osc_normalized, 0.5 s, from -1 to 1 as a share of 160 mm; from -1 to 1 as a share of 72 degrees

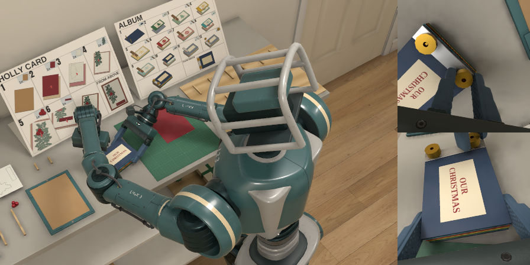R 565 -19 836, 6 80 -59, 100 -8 0, 95. L 603 81 866, 0 0 -100, 88 48 0, 22. Base. Camera -358 760 2287, 40 -52 -75, -78 -62 1

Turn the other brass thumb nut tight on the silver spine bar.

[0.000, 0.000, 0.000, 0.000, 0.000, 0.000, -0.54, -0.001, -0.002, 0.000, 0.001, 0.007, -0.822, 0.81, 0.000, 0.000, 0.000]
